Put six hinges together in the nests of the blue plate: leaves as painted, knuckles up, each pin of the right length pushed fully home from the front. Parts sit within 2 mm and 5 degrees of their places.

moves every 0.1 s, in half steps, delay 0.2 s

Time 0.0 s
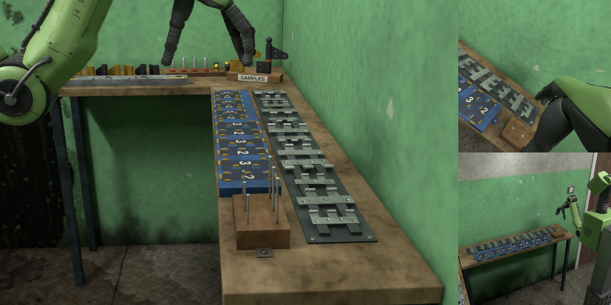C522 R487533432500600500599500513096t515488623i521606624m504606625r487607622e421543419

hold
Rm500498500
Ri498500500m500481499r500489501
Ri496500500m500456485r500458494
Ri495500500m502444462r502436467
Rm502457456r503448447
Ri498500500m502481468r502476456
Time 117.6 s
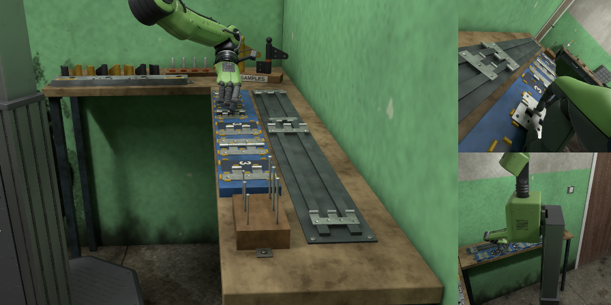C522 R496596565491598483510484402021t516522607i517571608m507544565r490543557e449522552

R500500500
hold
hold
hold
R502500501
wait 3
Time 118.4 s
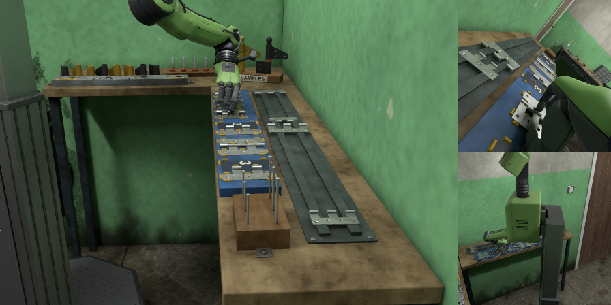C522 R496596565491598483510484402021t516522607i517571608m507544565r490543557e449522552

Rt500501499i501498499
Rt501500500i500499500
Rt500498500i500502500
Rt499497500i499503500
Rt499496500i500505500
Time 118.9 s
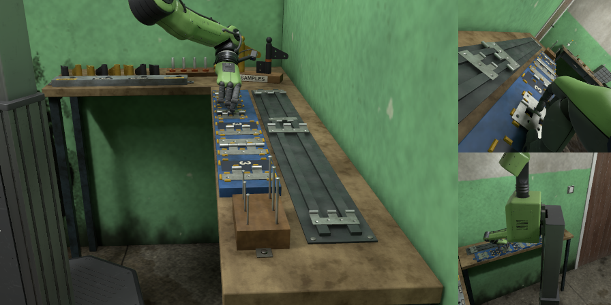C522 R496596565491598483510484402021t517521607i517571608m507544565r490543557e449522552

Rt499496500i499505500
Rt500498500m500499504r500499504
Rm500500506r500498506
R500496500m500500506r500498506
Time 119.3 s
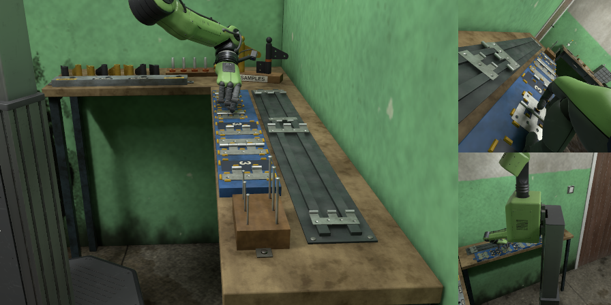C522 R496596565491598483510484402028t516517607i516577608m507544565r490542557e449522552

R500494500499500497500i500500499m500500505r500499504
R498488499500500496500r500500503
R498482499501500494500m499500502
R496478495502500488500t501505500i501495500m499500502r500500502
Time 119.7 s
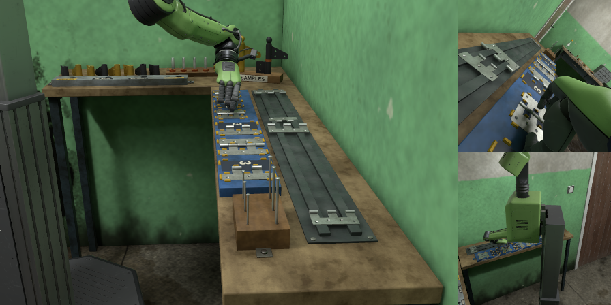C522 R496595565493598483510483402028t516517607i516577607m507543573r490540564e449522550

R488476489507500479500
R473480482512496472500
R453486473520492470500t500503500i500495500
R446486474523494474500
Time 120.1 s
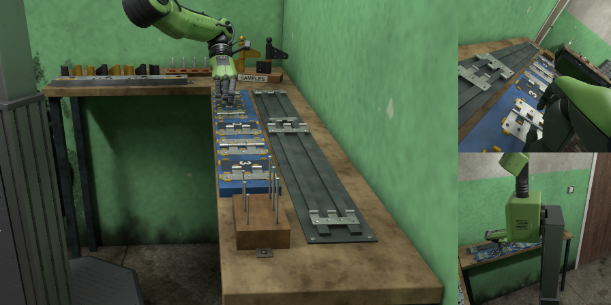C522 R494590563508599488509487401022t517521607i517573607m506543574r490540566e445523539

R451482486519498481500t500501500
R468484497515500490500t500501500
R486494502507500495500t500500499i500499500m500500499
Rt500502499i500496499m501500497r500500498
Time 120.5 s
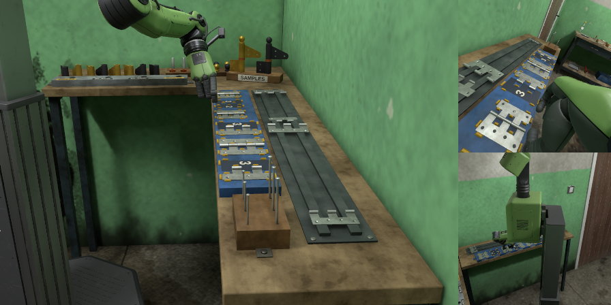C522 R484586560524597502511499401018t517523607i517569607m506543574r490540566e437521523

R501500503t501500500i500499500m500501500r500499500
Rt500503499i500497499m500500499r500500499
Rt501501501i500502501m500500502r500500501 B500500498
Rt500501500 B500500491
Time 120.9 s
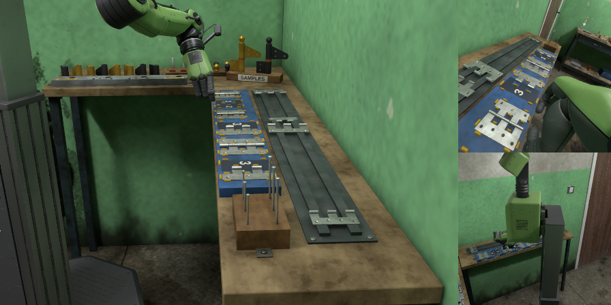C522 R484586560524597503511500401016t517525606i517567607m506544573r490540565e437520522

B500500481
B500500471
R499500497 B500500462
B500500454
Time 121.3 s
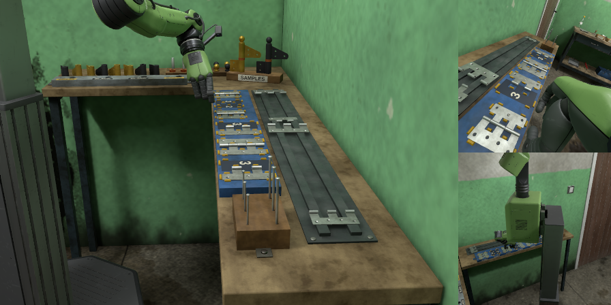C522 R484586554524597502506500400015t517526606i517569608m506543574r490540566e435520518

B500500447
B500500440
B500500433
R499500497 B500500428
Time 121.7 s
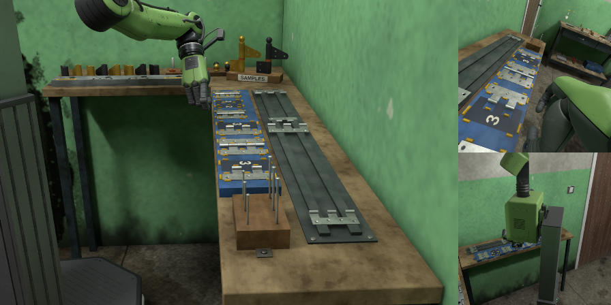C522 R482586534524597498490500401015t517526606i517569608m506543574r490540566e428520507

B500500425
B500500422
B501500420
B501500420
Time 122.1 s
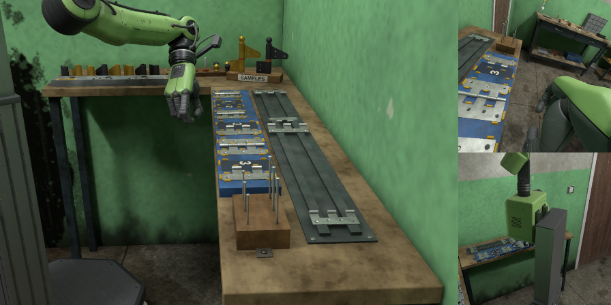C522 R473586507523597492468500405015t517526606i517569608m506543574r490540566e414520493

B500500420
B500500422
B500500425
B500500430
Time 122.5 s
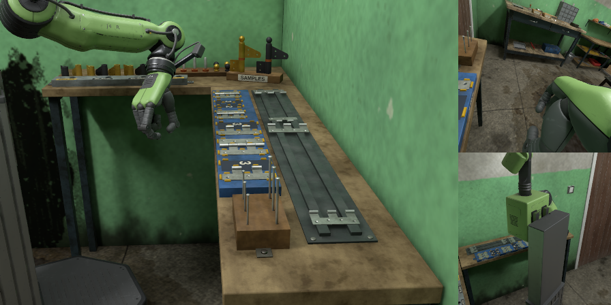C522 R457586482521597487446500416015t517526606i517569608m506543574r490540566e396520482

B500500435
B501500441
R502500501 B501500448
B500500456
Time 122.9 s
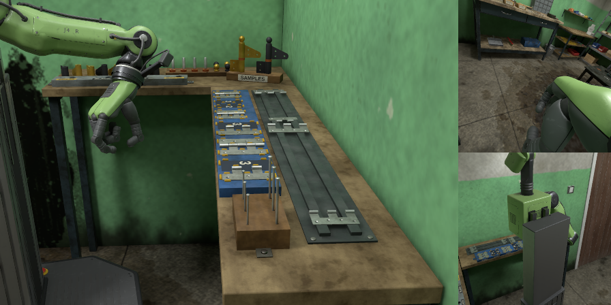C522 R439586465518597483430500429015t517526606i517569608m506543574r490540566e380520477

B500500465
B500500475
R502498501 B500500484
hold
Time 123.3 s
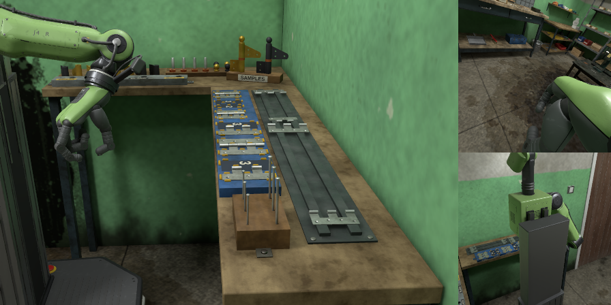C522 R428586457516597481422500437015t517526606i517569608m506543574r490540566e371520476

B508500499
B521500501
B536500500
B548500499
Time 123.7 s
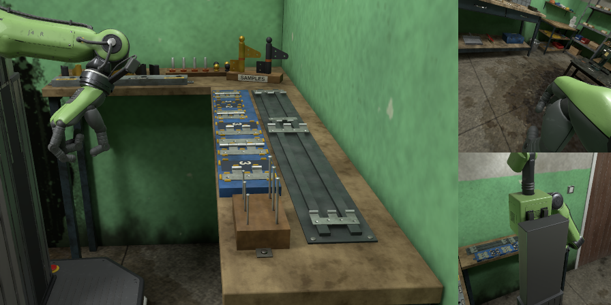C522 R431586456516597481422501438015t517526606i517569608m506543574r490540566e374520476

B555500499
B556500499
B552500499
B542500499
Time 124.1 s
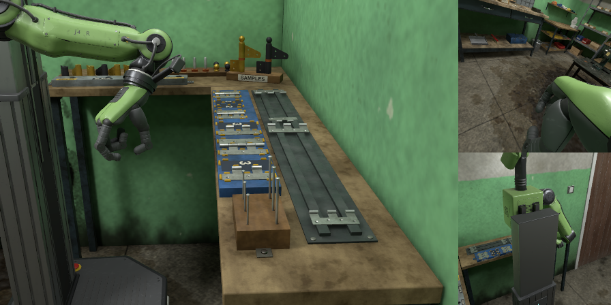C522 R455586459515597481422500438015t517526606i517569608m506543574r490540566e397520478

B529500499
B513500500
B503500504
B499500512
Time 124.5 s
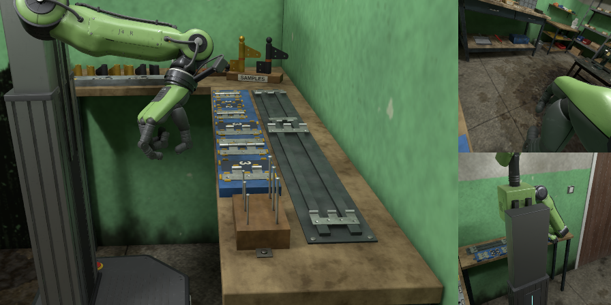C522 R468586460515597481422500438015t517526606i517569608m506543574r490540566e410520479

B499500523
R505500503 B499500534
B500500543
B501500550
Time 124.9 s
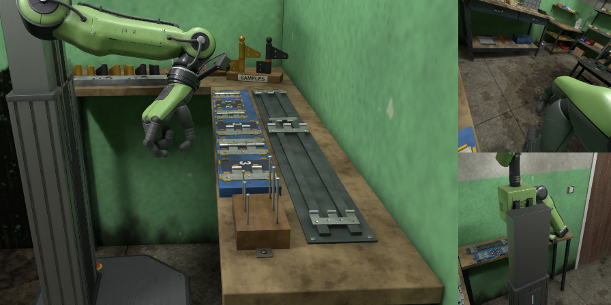C522 R473586464517597482425501433015t517526606i517569608m506543574r490540566e415520480

B500500557
B500500564
B500500569
R502500501 B500500573
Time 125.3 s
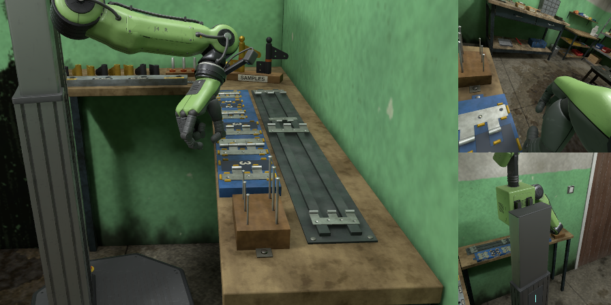C522 R489586478519597485438500422015t517526606i517569608m506543574r490540566e429521484

B500500577
R501500503500498500500 B500500579
R499498502 B500500580
B500500579
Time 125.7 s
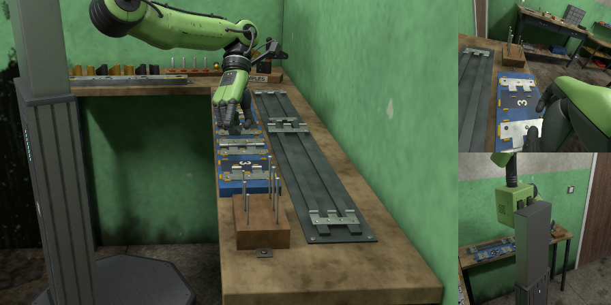C522 R507586500522597490458500409015t517526606i517569608m506543574r490540566e447521492

B500500578
B499500575
B499500571
B500500566
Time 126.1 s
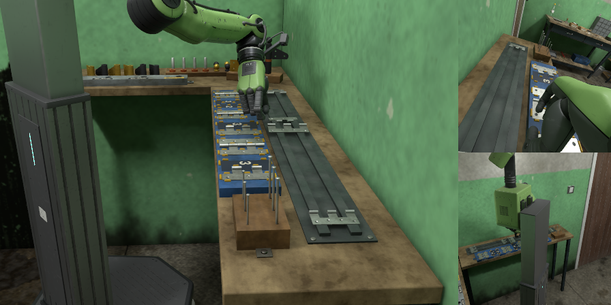C522 R519586527524597496481500402015t517526606i517569608m506543574r490540566e462520505

B500500560
B500500553
B500500544
B500500536
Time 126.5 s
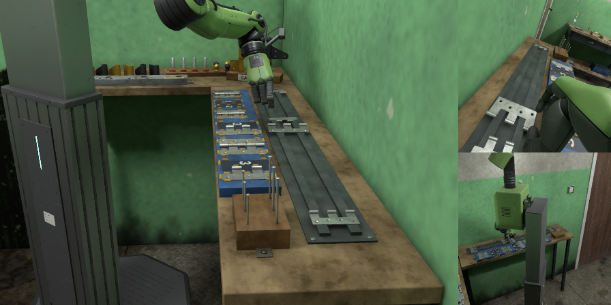C522 R523586549524597500499500400015t517526606i517569608m506543574r490540566e472520517

R499500497 B500500526
B500500517
R499500497500502500500
hold
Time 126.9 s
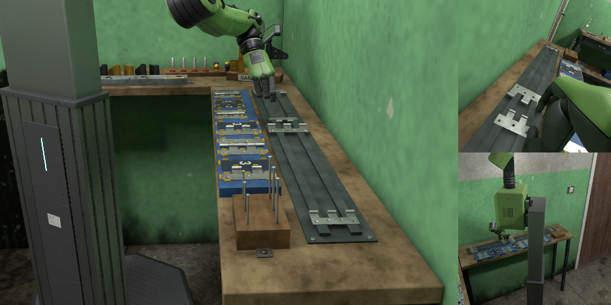C522 R524586560524597502508500400015t517526606i517569608m506543574r490540566e475520523

hold
hold
R499500502
hold
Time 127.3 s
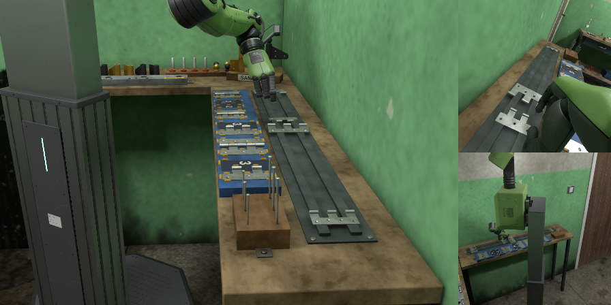C522 R524586560524597502507500400015t517526606i517569608m506543574r490540566e475520523

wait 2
R507506499
R514512498500498500500
R524520497
R527526496
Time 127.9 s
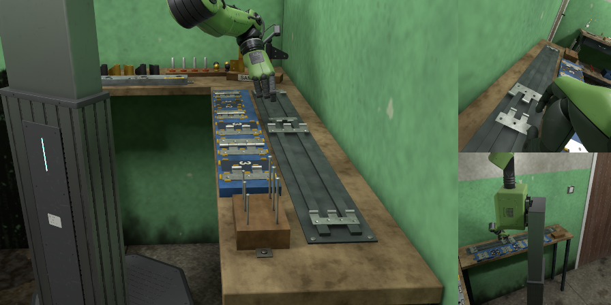C522 R525587560524597502507500400015t517526606i517569608m506543574r490540566e476521524

R527530496499500502500
R522532496
R514528498500498504500
R507522499
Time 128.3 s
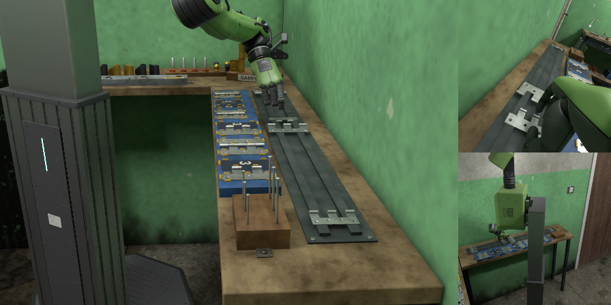C522 R530593559523597502508500400015t517526606i517569608m506543574r490540566e478521528

R501518498501500503500
R500516500501500503500
R499512502498500504500
R499510502
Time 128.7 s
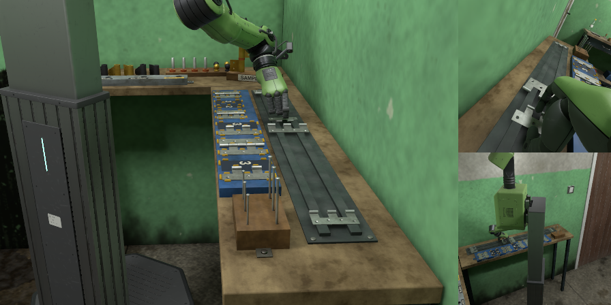C522 R532598558521598502509500400015t517526606i517569608m506543574r490540566e478522530

hold
R500502500500500500500
Rt500504500i500495500
Rt500505500
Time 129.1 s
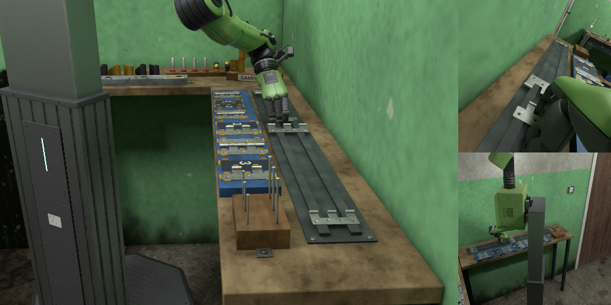C522 R532600559519598502509500400015t517526606i517569608m506543574r490540566e478523531

Ri500495500
Ri501495500
Ri501495500
R498498499t501501500i501494499
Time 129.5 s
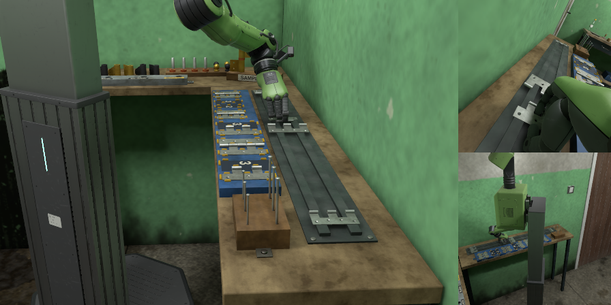C522 R532600559519598502509500400008t517530606i518564608m506543574r490540566e478523532

Rt500499499i500499498m500500499
R500500500t500503498i500498498m500500497r500500497
hold
Rt500504498i500496499m500500497r500500497
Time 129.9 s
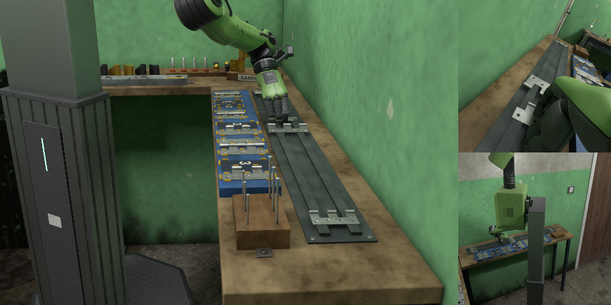C522 R532600558519598502509500400008t517529606i518561607m506543573r490540565e478523531

Rm500500497r500500497
Rt500503499i501495499m500500497
Rm500500497r500500497
hold
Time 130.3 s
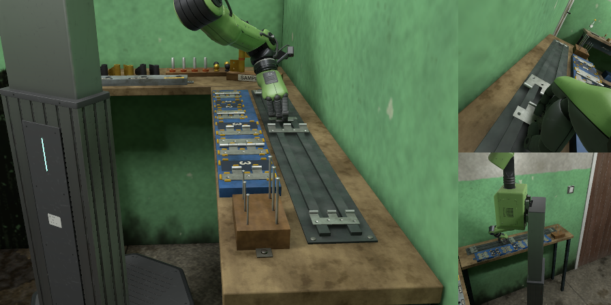C522 R532600558519598502509500400007t518531606i518562608m506543570r490540562e478523531

R500496500501500498500t500503498m500500497r500501498
R500490500
R500482500500500496500
R498476499500498496500m500501498r500501499
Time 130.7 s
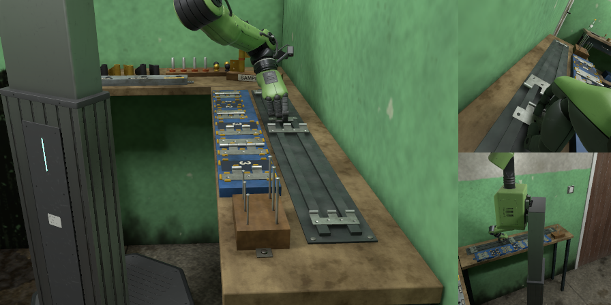C522 R532599559520598502509500400006t517531607i518561608m506543567r490541559e478522531

R500472496505484496500
R504472493506466497500
R504474488509444500500
R501478489510424503500
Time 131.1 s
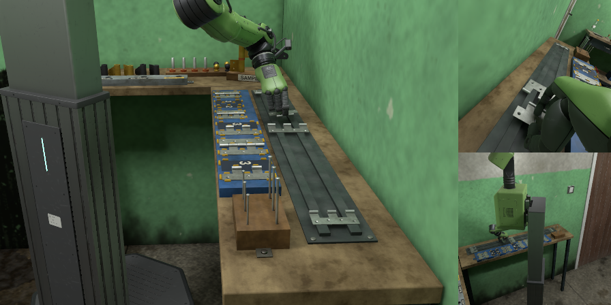C522 R532594558523597506517502402007t518531607i518561609m506544564r490542558e478519523

R499480493506414505500
R495484497503414506500
R491488500503414506500
R487490502501414507500
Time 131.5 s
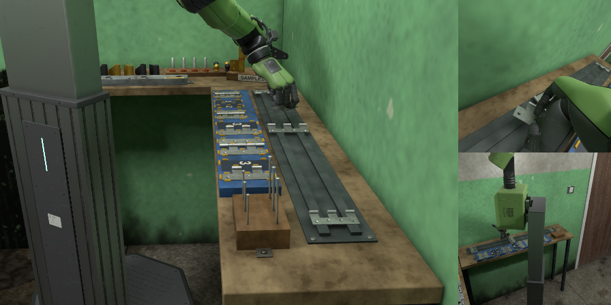C522 R532589557512597521568508427007t518531607i518561609m506544564r490542558e481505504

R483492502501416507500
R479496501503416508500
R477500497503414506500
R474502493506414505500
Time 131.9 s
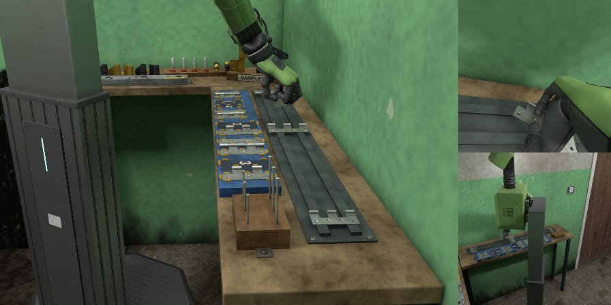C522 R528587557492597523598513482007t518531607i518561609m506544564r490542558e488489496

R472502488509416505500
R471500482514420503500
R469498477519426499500
R468496474522434493500
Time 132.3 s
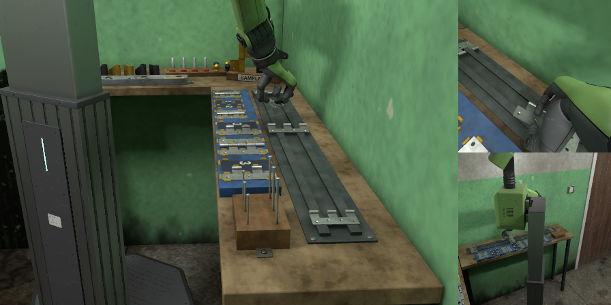C522 R522588555475596516588515545007t518531607i518561609m506544564r490542558e494479495

R470494475523446490500
R473494479523456490500
R476496485522468489500
R482498491516480490500
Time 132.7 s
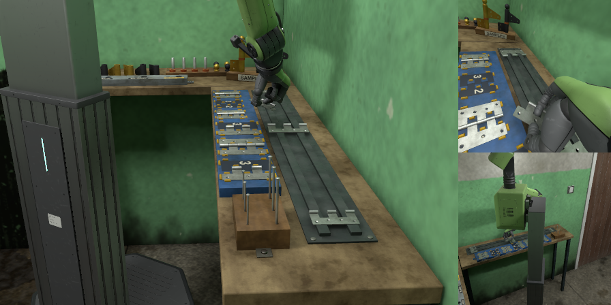C522 R515587549473594519558500581007t518531607i518561609m506544564r490542558e491480493

R489498494507490495500
hold
hold
hold
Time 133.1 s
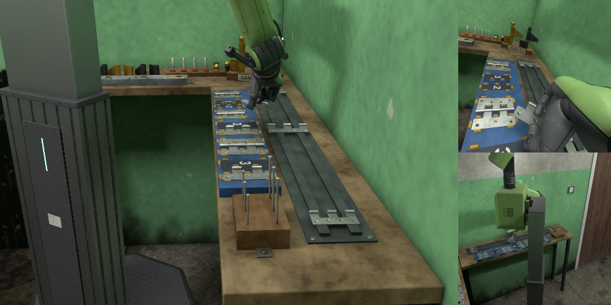C522 R512587547476594524546489588007t518531607i518561609m506544564r490542558e489481492

B500500501
B497500507
B491500519
B484500534
R498498499 B479499547
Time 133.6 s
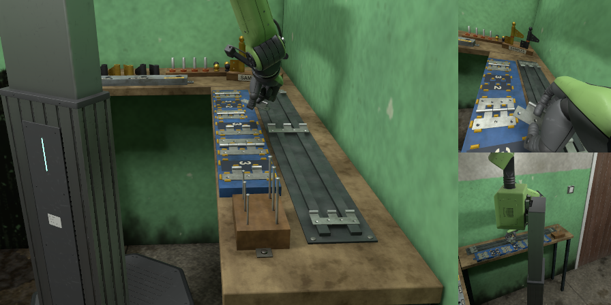C522 R512587548475594524545490588007t518531607i518561609m506544564r490542558e490481493

B474499557
R499498502 B470498564
B467498570
B466498573
